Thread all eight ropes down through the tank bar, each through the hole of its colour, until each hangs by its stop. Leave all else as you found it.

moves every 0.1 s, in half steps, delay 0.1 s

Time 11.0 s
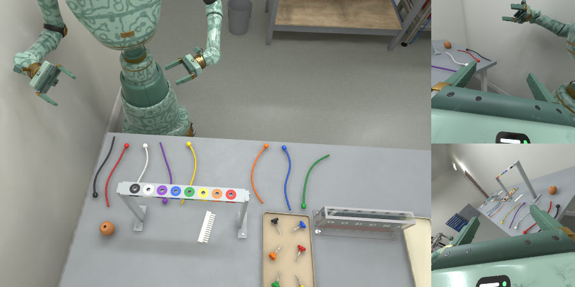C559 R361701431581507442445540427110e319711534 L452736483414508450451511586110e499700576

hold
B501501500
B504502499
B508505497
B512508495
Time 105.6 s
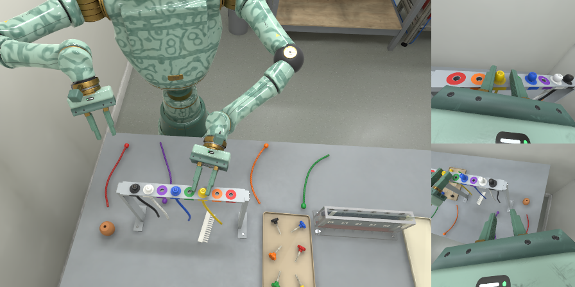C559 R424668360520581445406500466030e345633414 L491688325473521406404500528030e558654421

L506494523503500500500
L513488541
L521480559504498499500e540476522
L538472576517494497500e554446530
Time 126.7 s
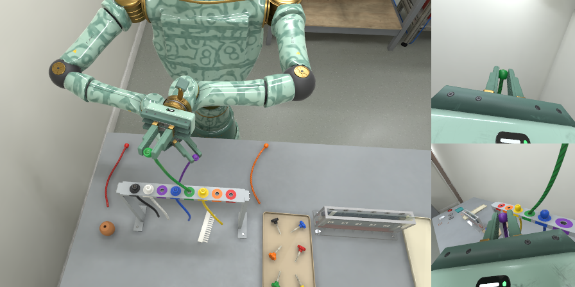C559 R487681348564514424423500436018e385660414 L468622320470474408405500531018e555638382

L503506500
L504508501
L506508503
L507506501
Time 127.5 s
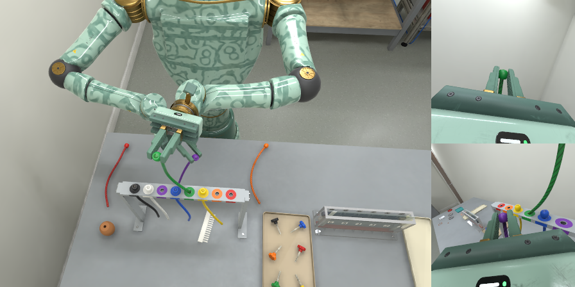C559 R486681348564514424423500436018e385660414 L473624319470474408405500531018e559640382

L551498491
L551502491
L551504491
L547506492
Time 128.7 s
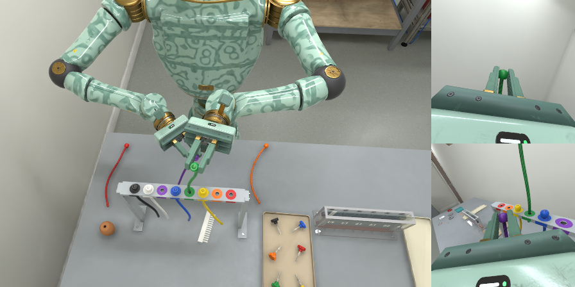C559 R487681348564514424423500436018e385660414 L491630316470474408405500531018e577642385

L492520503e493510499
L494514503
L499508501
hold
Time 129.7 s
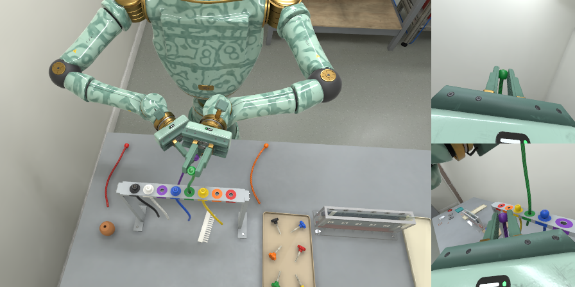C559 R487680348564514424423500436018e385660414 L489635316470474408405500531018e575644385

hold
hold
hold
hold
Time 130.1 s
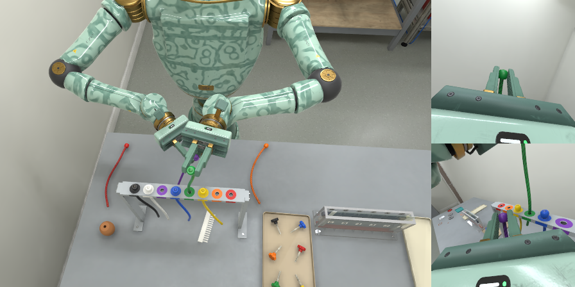C559 R487681348564514424423500436018e385660414 L489634316470474408405500531018e575643385

hold
R485494505499502499500 L499510504501500499500
R463490509496506499500 L496526504504500499500
R430482515493510496500 L490550507508498497500
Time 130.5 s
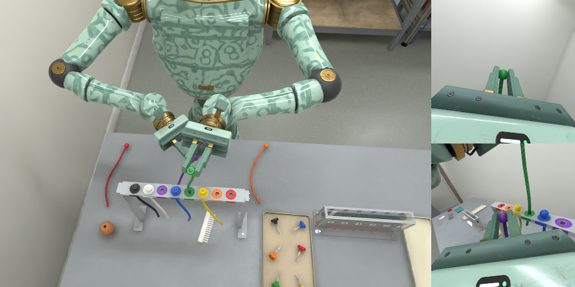C559 R485680348563513424423500436018e384660415 L489635317470475408405500531018e575644385

R403472520491514494500 L485572510513498496500
R392468523489514495500 L479590513514498494500
R393464519489516495500 L479602513517498494500e475542503
R401456505489516495500 L479608513518498495500e473542505
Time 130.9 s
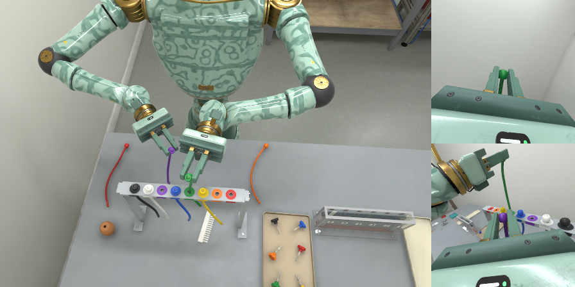C559 R466675352556507418417499444018e372659428 L485650318471483406405500530018e572651385

R412446487487516493500 L480606515518498495500e472544506
R427432474487516493500 L483600514517498494500e476542508
R440420470487516496500 L488586513513498496500e480536509
R457404467487518496500 L495570511
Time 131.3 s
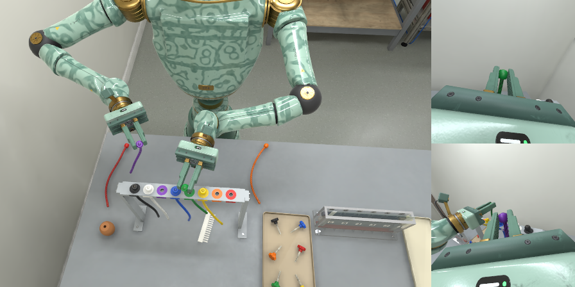C559 R447663350546497411411498454018e364654440 L481673321472497404404500528018e566660387

R470392468489518495500 L500556511
R481388473489518495500 L502536510
R485388478487518496500e507462473 L502520507501500499512
R487390485487516496500 L501510504
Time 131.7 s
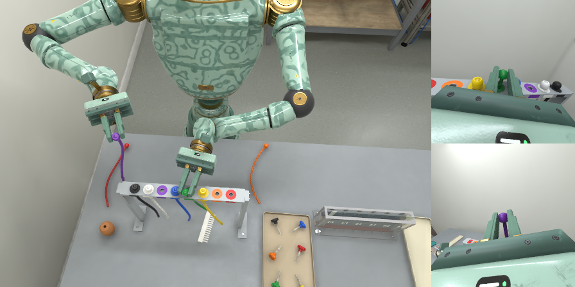C559 R439641343534487407406498466018e364647438 L481686323472499404404500528018e564667389

R486396492489516495500
R484404493490516496500
R484412490490516496500 L500498500
R486434483491512497500
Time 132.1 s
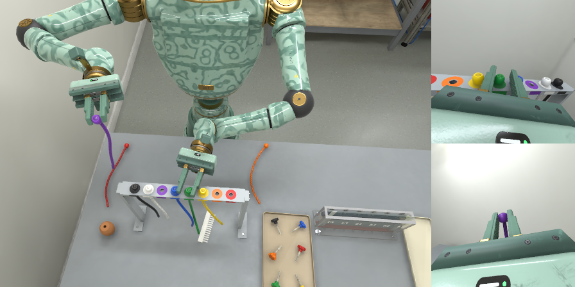C559 R436619341522479405403499478018e366640433 L481687323472500404404501528030e564667389

R491460480494508497500
R496482487
hold
R499498501
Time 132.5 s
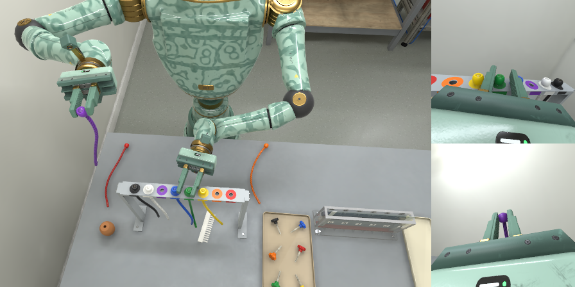C559 R434609337515474405401500484018e368637429 L481687323472500404404501528030e564667389

hold
hold
hold
hold
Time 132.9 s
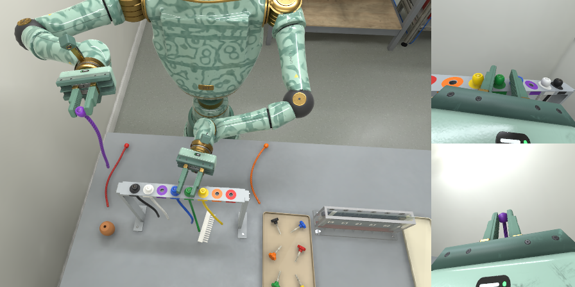C559 R434609337516474405401500484018e368637429 L481687323472500404404501528030e564667389

hold
hold
hold
R507494496 L503496508
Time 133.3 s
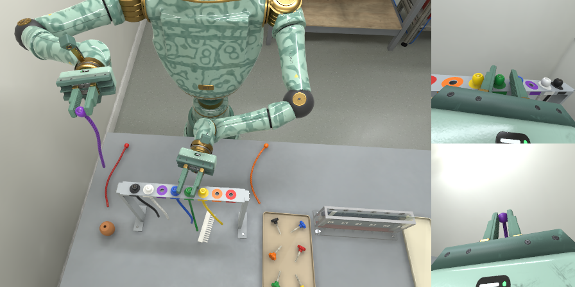C559 R434609337516474405401500484018e368637429 L481687323472500404404501528030e564667389

R517488488 L505494518
R532480475 L510490532
R545472465 L509486548500504500500
R556464457 L494482558504522499500
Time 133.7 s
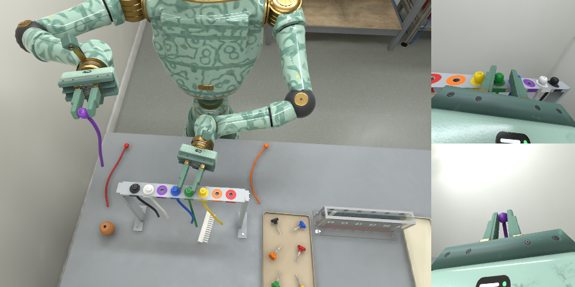C559 R437607334516474405401500484018e371636425 L481686327472501404404501528030e566668389

R560460452 L472480567507540496500e541454489
R556462454 L445480566508548494500e522440483
R547468462 L423484559510550493500
R536474471 L420488551510546493500
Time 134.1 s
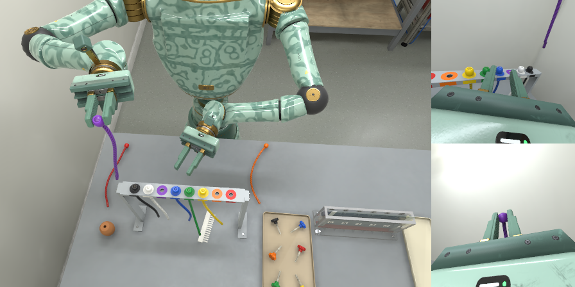C559 R450599323516474405401500484018e382632412 L476682341450506414413501550030e573661388

R526480478 L429488545508542494500
R520486485 L450490532506530497500
R513492493 L471494519504518499500
R506496497 L485496510501510499500
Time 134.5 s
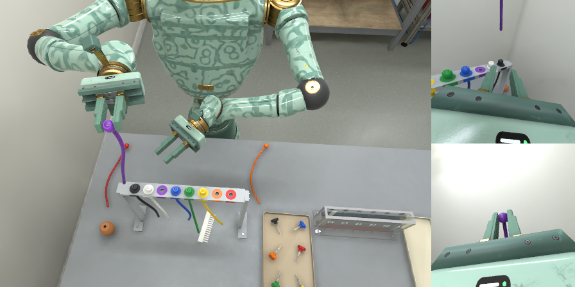C559 R456594318515474405401500484018e389629407 L461680349428513432431500572030e569652385

hold
hold
hold
R503500503
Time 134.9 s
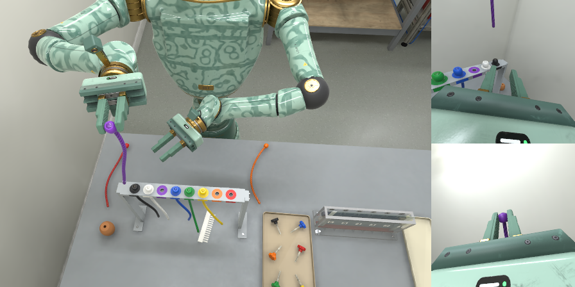C559 R457594317516474405401500484018e390629406 L459680350425513435434500575030e569651385

R506504503e500498500
R511508505e501500499
R517512508e508502494
R521516510
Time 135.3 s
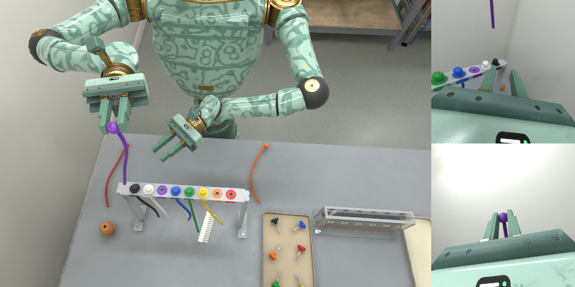C559 R458595318516474405401500484018e390629406 L459680350425513435434500575030e569651385

R527520512
R536528515
R538530515
R540532516
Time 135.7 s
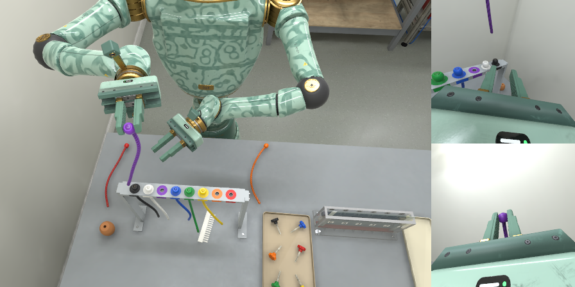C559 R464600320516474405401500484018e393631404 L459680350425513435434500575030e569651385

R540532516
R536528515
R531524514
R526520511
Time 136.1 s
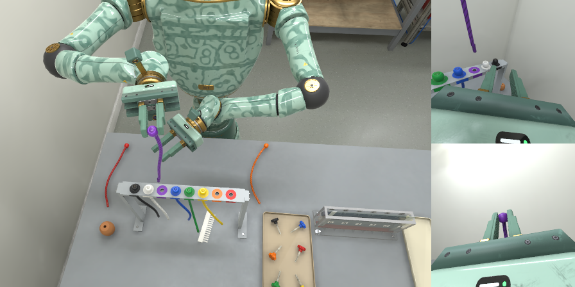C559 R472607323515474405401500484018e398636401 L459680350425513435434500575030e569651385

R519514507
R514510505
R507506504
R503502503
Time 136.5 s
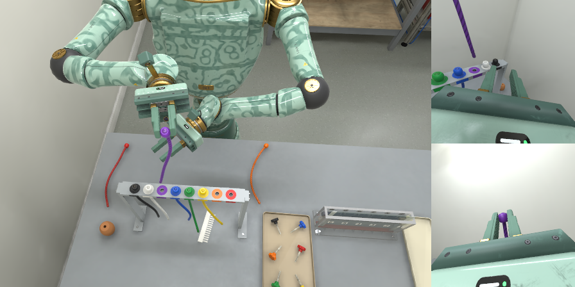C559 R477610325516474405401500484018e401639399 L459680350425513435434500575030e569651385

hold
hold
hold
hold
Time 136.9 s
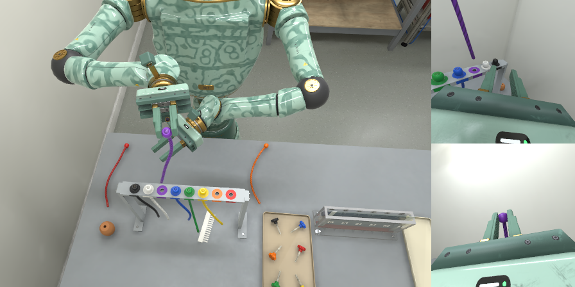C559 R477611325516474405401500484018e402639399 L459680350425513435434500575030e569651385

R500504500
R501508501
R500510503
R500510503
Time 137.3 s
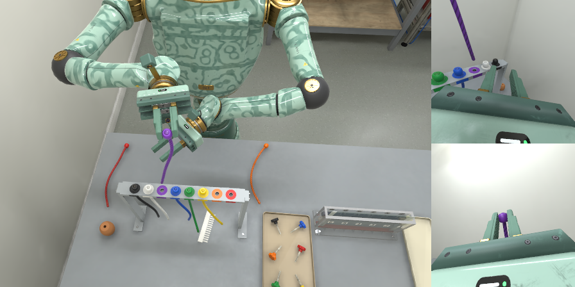C559 R477612325516474405401500484018e402640399 L459680350425513435434500575030e569651385

R501512501
R501512501
R501510501
R501510501
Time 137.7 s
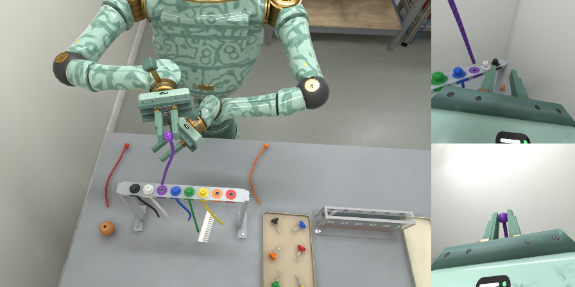C559 R477615325516474405401500484018e402641399 L459680350425513435434500575030e569651385

R500506500
R497500497
R496498496
R497498497
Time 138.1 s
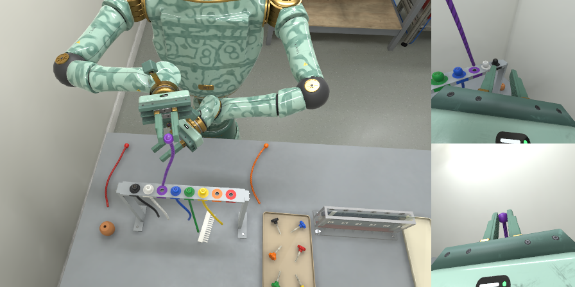C559 R477616325516475405401500484018e401642399 L459680350425513435434500575030e569651385

hold
hold
hold
hold
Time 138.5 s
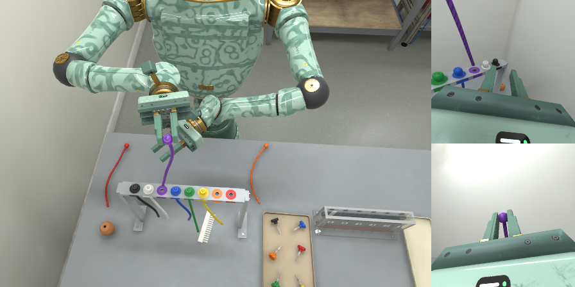C559 R477616324516474405401500484018e401642399 L459680350425513435434500575030e569651385

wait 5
R499500501
R497500500
hold
hold
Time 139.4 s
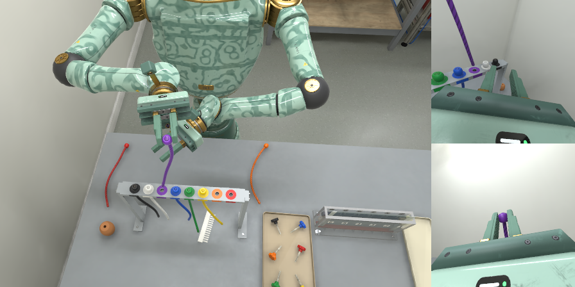C559 R476616324516474405401500484018e401642400 L459680350425513435434500575030e569651385

R500500500
hold
R497500500
R496500499
R497500497
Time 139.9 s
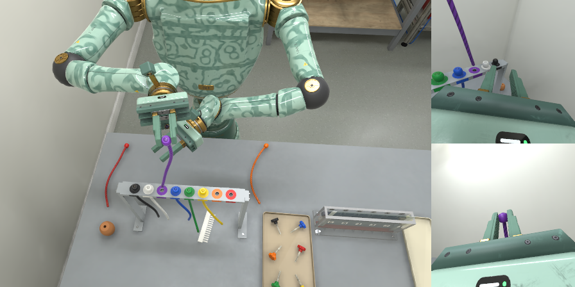C559 R476616324515474405401500484018e401642400 L459680350425513435434500575030e569651385

R499498496
R500498497
hold
hold
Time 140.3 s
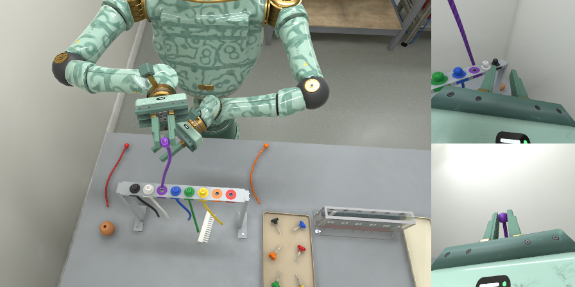C559 R475616323516474405401500484018e401642400 L459680350425513435434500575030e569651385

hold
hold
hold
hold
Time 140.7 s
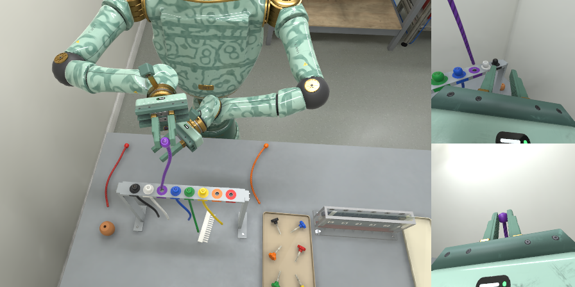C559 R475616323516474405401500484018e401642400 L459680350425513435434500575030e569651385

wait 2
R499504501
R500510503
R500512503
R501512504
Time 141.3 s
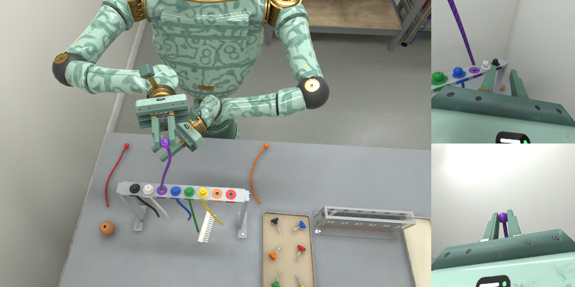C559 R475617323516474405401500484018e400643400 L459680350425513435434500575030e569651385

R500510503
R499508501
R499506499
R499506499
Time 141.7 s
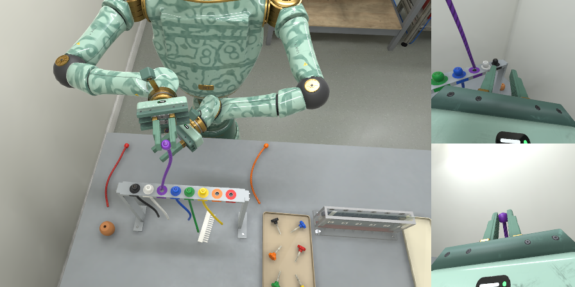C559 R475620323516474405401500484018e400644400 L459680350425513435434500575030e569651385

R497504497
R497504497
R499504496
R499504496
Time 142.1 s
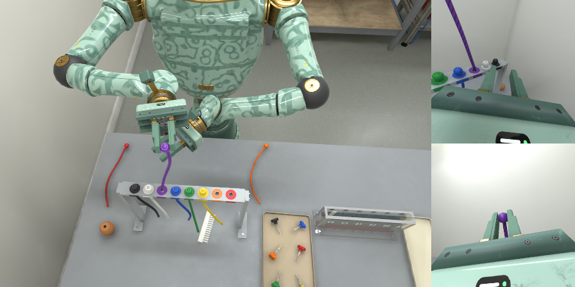C559 R475621322515474405401500484018e400645400 L459680350425513435434500575030e569651385

R499504496
R497504497
R497504497
R499504499
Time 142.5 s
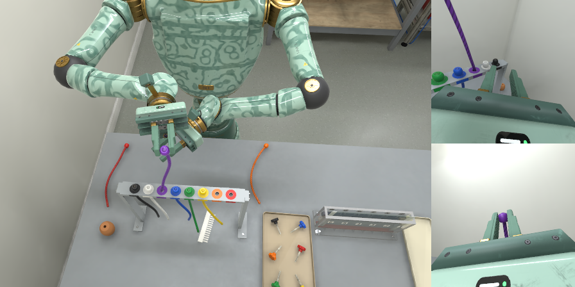C559 R474622321516474405401500484018e400645400 L459680350425513435434500575030e569651385

R499506501
R497508503
R497508503
R496510501
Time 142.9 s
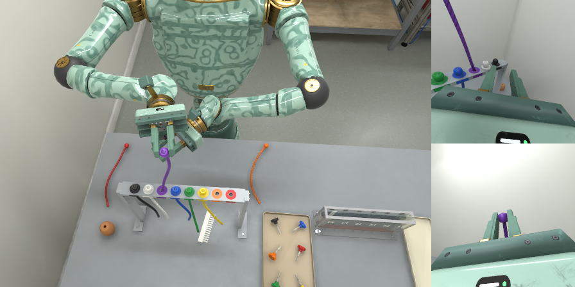C559 R474624321516474405401500484018e399646401 L459680350425513435434500575030e569651385

R487506502
R479500502e480492509
R470496502
R468496502
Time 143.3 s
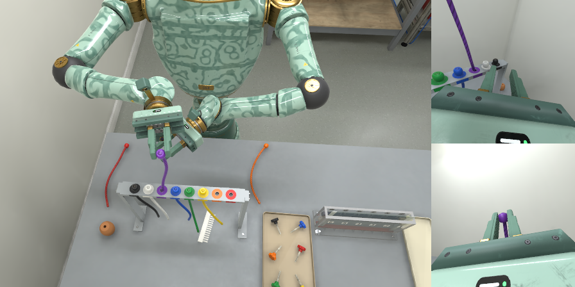C559 R471625321515474405401500484018e397646402 L459680350425513435434500575030e569651385

R465500502
R465502502
R469504503
R476504502
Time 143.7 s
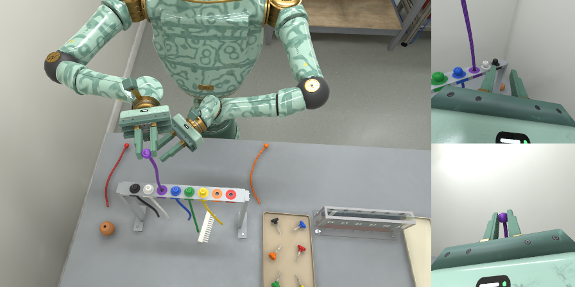C559 R464625321515474405401500484018e391646405 L459680350425513435434500575030e569651385

R487508502
R499512501
R504518501
R506522500
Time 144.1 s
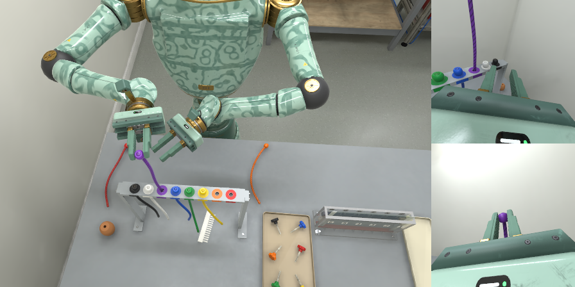C559 R460627322516474405401500484018e389647407 L459680350425513435434500575030e569651385

R506524500
R507524501
R507520501
R504514501
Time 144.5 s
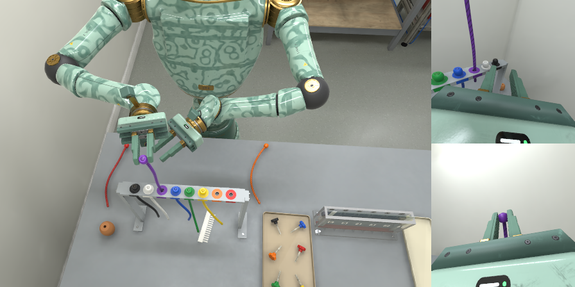C559 R462632322515474405401500484018e390650407 L459680350425513435434500575030e569651385

R501506501
hold
hold
R501512501 L510504507507498504522
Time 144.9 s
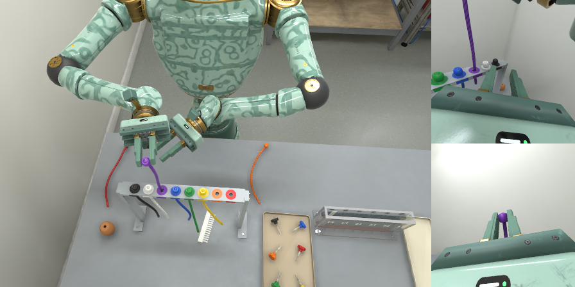C559 R462634322515474405401500484018e390651407 L459680350425513435434500575030e569651385

R500526503503500500500 L521510512517494508500
R500550503508502500500e500512503 L540522525531490514500
R500572503513502501500 L559532534544486520500
R501590504516502504500 L573540545556480526500e566538530
